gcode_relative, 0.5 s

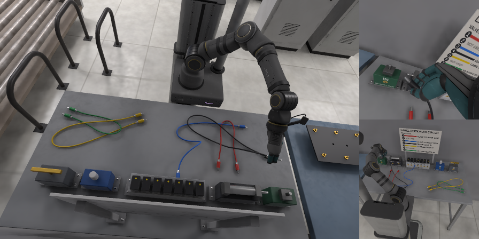R 541 297 207, 12 31 -94, 93 -36 0, 10, tips 13 28 104, 19 51 105, 6 51 105. Base. Camera 804 -96 825, -52 6 -85, -7 99 11

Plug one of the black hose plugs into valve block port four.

G91 G1 X7.9 Y-57.4 Z82.7 A10.1 B-4.1 C-3.6 S0.0
